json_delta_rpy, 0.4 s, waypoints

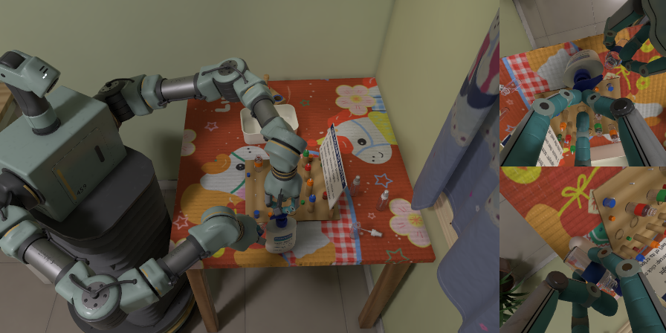R 548 109 124, 7 49 -87, 47 75 47, 28, tips 0 28 102, 19 5 151, -18 4 150. L 601 177 213, 0 0 -100, -68 -74 0, 13, tips 0 6 148, 6 -5 148, -26 -15 147. Base. Camera 836 -369 1102, -33 54 -77, 87 48 -3

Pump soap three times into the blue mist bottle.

{"right": {"position": {"x": 3.4, "y": 3.5, "z": 1.8}, "rotation": {"roll": -2.6, "pitch": 1.1, "yaw": 0.8}, "grip": 0.10, "thumb": {"thumb_x": 0.0, "thumb_y": -0.1, "thumb_z": 0.1}, "index": {"index_x": -18.8, "index_y": -4.2, "index_z": -7.3}, "middle": {"middle_x": 18.2, "middle_y": -3.7, "middle_z": -7.2}}, "left": {"position": {"x": -0.6, "y": 0.4, "z": -6.8}, "grip": 0.00, "thumb": {"thumb_x": 0.0, "thumb_y": -1.6, "thumb_z": -0.9}, "index": {"index_x": -2.3, "index_y": 3.0, "index_z": -1.0}, "middle": {"middle_x": 6.7, "middle_y": 4.2, "middle_z": 0.0}}, "base": {"forward": -0.1, "left": 0.1, "turn_left": 0.0}}
